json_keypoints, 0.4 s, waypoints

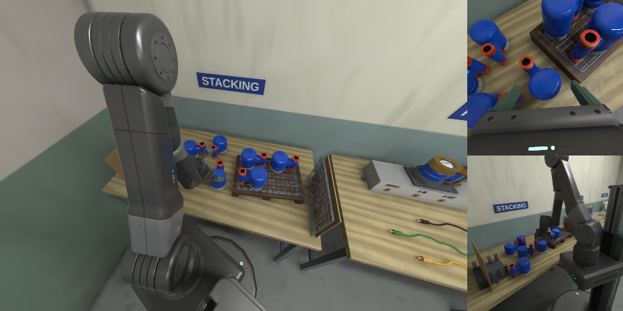R 213 -349 130, -7 -55 -83, -99 13 0, 105. Base. Head -53 49. Camera -123 -64 751, 39 -52 -76, -80 -60 0
{"arm": {"points": [221.6, -282.8, 230.0, 275.2, -357.0, 130.4, 151.2, -340.9, 130.1]}, "base": [0.0, 0.0, 0.000], "head": [-0.925, 0.856]}

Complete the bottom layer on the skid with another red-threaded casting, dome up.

{"arm": {"points": [218.5, -314.6, 153.0, 272.7, -388.3, 53.3, 148.6, -373.3, 53.1]}, "base": [0.0, 0.1, 0.000]}
